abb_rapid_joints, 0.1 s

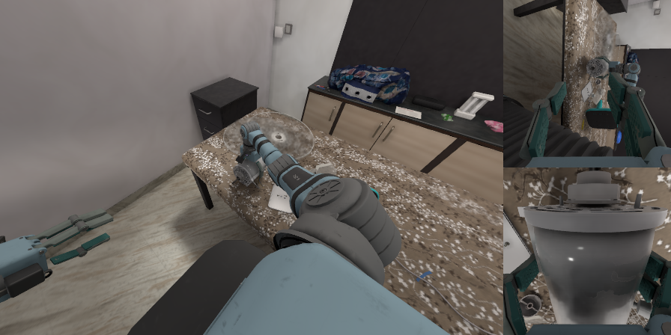R joints 38 34 52 26 -96 68, 426 -473 79, -3 1 -100, 100 2 -3, 111. L joints 35 8 105 69 -104 -134, 443 50 314, 17 -85 -51, 3 -51 86, 58. Torso joints 283. Camera 73 -63 701, 43 -51 -74, -76 -65 0
T_ROB_R: MoveAbsJ [38.0,34.4,51.6,26.4,-96.3,68.2], vmax, fine, tool0;
T_ROB_R: g_MoveTo 110.9;
T_ROB_L: MoveAbsJ [34.6,7.7,105.2,69.4,-104.3,-134.4], vmax, fine, tool0;
T_ROB_L: g_MoveTo 58.4;
Set_torso [282.6];

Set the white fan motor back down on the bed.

T_ROB_R: MoveAbsJ [38.8,36.3,46.5,25.7,-94.4,66.0], vmax, fine, tool0;
T_ROB_R: g_MoveTo 101.3;
T_ROB_L: MoveAbsJ [34.4,8.1,105.4,69.9,-104.1,-134.3], vmax, fine, tool0;
